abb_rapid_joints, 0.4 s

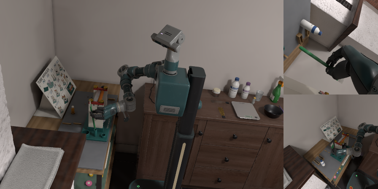R joints 59 37 -104 134 -34 -75 8, 454 28 218, 97 -18 -17, 19 98 0, 5, tips 15 36 124, 23 56 125, 6 56 125, -10 43 56, -22 41 51. Torso joints 712. Base. Camera 206 1353 1194, -1 -85 -52, -99 -5 10
MoveAbsJ [58.6,36.6,-103.8,134.5,-34.1,-75.5,7.9], vmax, fine, tool0;
g_MoveTo 5.4;
Set_thumb [14.9,35.9,124.3];
Set_index [23.4,56.2,125.3];
Set_middle [6.2,56.3,125.3];
Set_ring [-10.2,43.1,55.7];
Set_little [-21.7,41.4,50.8];
Set_torso [712.3];
Set_base [0.0,0.0,0.0];

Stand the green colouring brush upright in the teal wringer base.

MoveAbsJ [52.5,34.4,-110.7,129.3,-52.4,-85.2,5.9], vmax, fine, tool0;
g_MoveTo 0.0;
Set_thumb [16.2,48.1,120.5];
Set_index [22.6,49.8,123.3];
Set_middle [5.7,50.5,122.6];
Set_ring [-10.4,43.3,55.2];
Set_little [-21.3,41.4,50.9];
Set_base [0.0,0.1,0.0];
